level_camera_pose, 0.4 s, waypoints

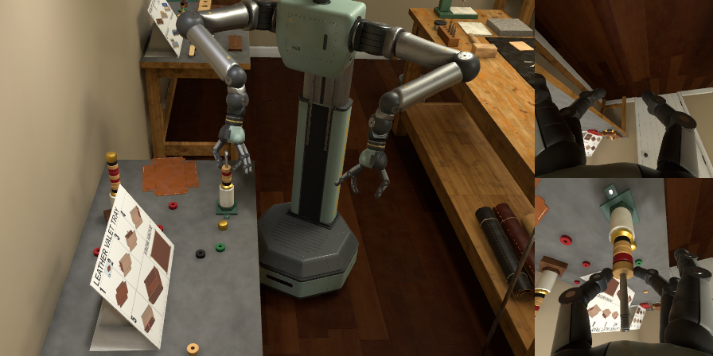R -101 1100 1585, -13 90 -41, 95 0 -31, 27, tips 0 -24 144, 23 77 146, 0 21 146, -23 78 145. L 378 1110 1472, -11 92 -38, 95 -1 -30, 53, tips 0 36 145, 23 -102 129, 0 -35 147, -23 -102 129. Base. Camera 1291, 2 59 81, 100 -4 0
R475775646487590459595500469027t500500500i500500500m500500500r500500500 L595777618489592462595499470053t500500500i500500500m500500500r500500500 B500500500

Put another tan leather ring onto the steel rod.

R475776646487590459595500469012t500505499i500501499m500493498 L595777618489592462595499470054i500501501r500500501
